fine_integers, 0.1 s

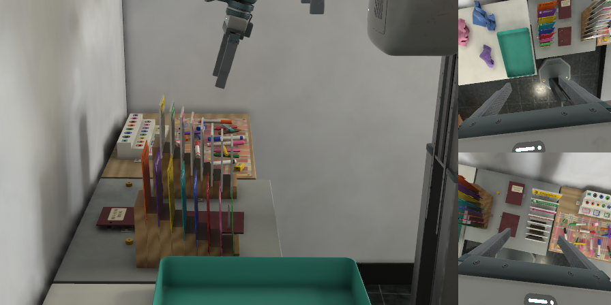R 486 -175 334, 27 5 -96, 6 -100 -3, 128. L 316 310 595, 0 0 -100, 0 -100 0, 128. Base. Camera 480 1567 760, -1 -94 -34, -100 1 1
48573,-17538,33389,-30715,-824,-4268,12800,31561,30959,59490,31404,-1,-29,12800,0,0,0

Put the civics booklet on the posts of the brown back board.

47431,-18525,33326,-31230,54,-3627,12800,31561,30963,59491,31402,0,-25,12800,6,0,-1
